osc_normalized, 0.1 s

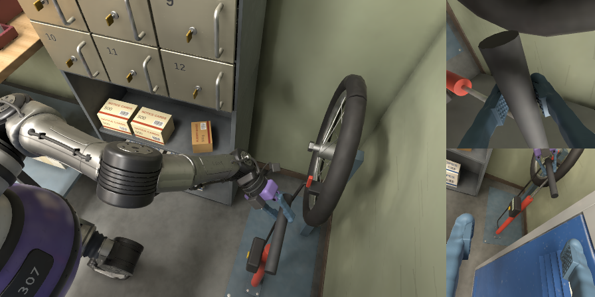R 398 -72 894, 31 79 -53, 94 -19 28, 100. L 654 357 731, 75 -19 -63, 64 0 77, 23. Camera 590 16 1492, -18 54 -82, 95 32 0

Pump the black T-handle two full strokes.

[0.000, 0.000, 0.000, 0.000, 0.000, 0.000, -1.00, 0.000, 0.000, -0.008, 0.000, 0.000, 0.000, 1.00]
